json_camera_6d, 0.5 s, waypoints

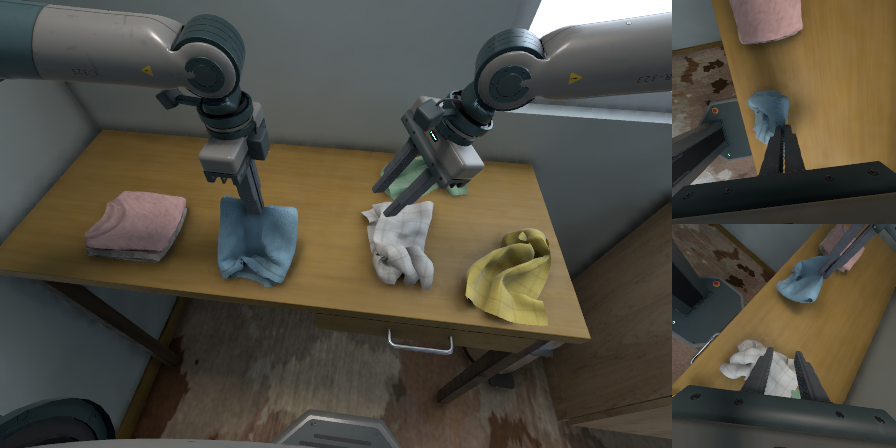R 88 -44 569, -42 51 75, -35 -86 38, 39. L -144 -34 581, 0 60 80, 15 -79 60, 4. Base. Head 7 53. Camera 1414, 0 -60 -80
{"right": {"position": [0.088, -0.044, 0.569], "rotation": [-0.838, 0.099, -0.537, -0.346, -0.857, 0.382], "gripper": 0.039}, "left": {"position": [-0.144, -0.034, 0.581], "rotation": [-0.988, -0.124, 0.092, 0.155, -0.787, 0.597], "gripper": 0.004}, "base": [0.000, 0.000, 0.000], "head": [0.122, 0.920]}

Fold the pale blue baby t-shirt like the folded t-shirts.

{"right": {"position": [0.088, -0.044, 0.569], "rotation": [-0.836, 0.102, -0.539, -0.350, -0.855, 0.381], "gripper": 0.039}, "left": {"position": [-0.163, -0.068, 0.515], "rotation": [-0.997, -0.058, 0.045, 0.073, -0.790, 0.608], "gripper": 0.000}, "base": [0.000, 0.000, 0.000], "head": [0.120, 0.919]}
